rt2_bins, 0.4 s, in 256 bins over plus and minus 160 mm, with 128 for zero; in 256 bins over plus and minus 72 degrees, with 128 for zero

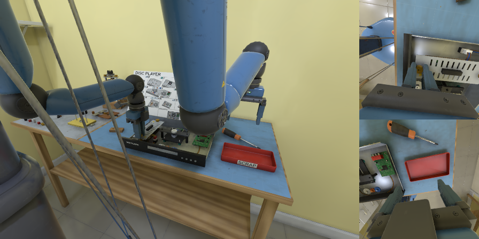R 444 -331 180, 0 0 -100, 0 -100 0, 94. L 369 82 62, 0 0 -100, 100 -5 0, 18. Base. Camera -161 -307 436, 85 32 -43, 36 -93 1

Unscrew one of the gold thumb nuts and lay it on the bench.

0 128 128 128 128 128 128 0 128 127 128 128 128 214 255 128 128 128
